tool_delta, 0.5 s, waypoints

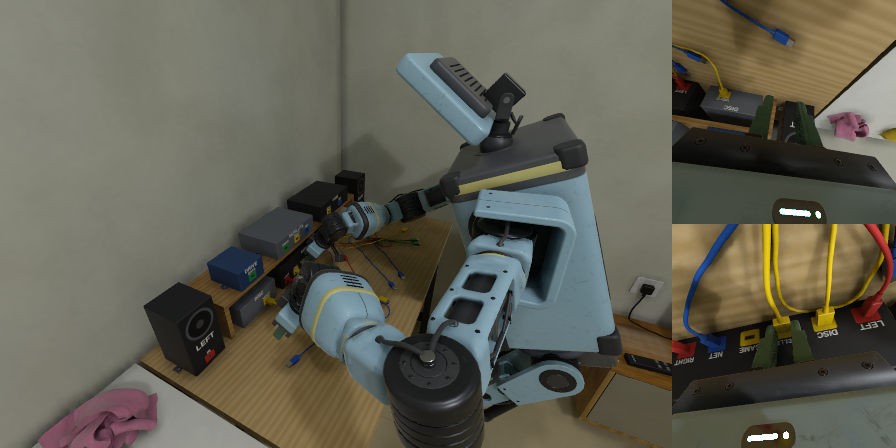R -110 666 926, -48 84 25, -46 0 -89, 19. L -131 564 516, -45 86 23, -46 -1 -89, 29. Base. Camera 706, -1 48 88, 100 1 0

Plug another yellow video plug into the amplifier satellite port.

R487500507500498500481 L499500501500500500500 B500500500
